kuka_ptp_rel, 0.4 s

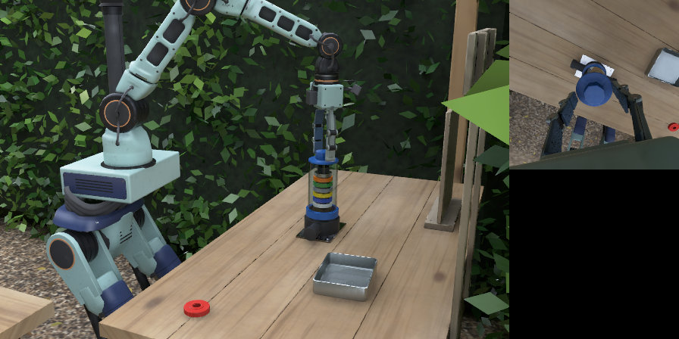R joints -12 31 11 86 -6 64 -11, 535 187 998, -1 0 -100, 58 -81 0, 78. Torso joints 337. Base. Camera 877 -1241 1344, -34 90 -26, 93 35 -1

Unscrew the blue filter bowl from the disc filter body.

PTP_REL {A1 -7.41, A2 -0.43, A3 -10.71, A4 0.21, A5 6.17, A6 -0.52, A7 47.09}
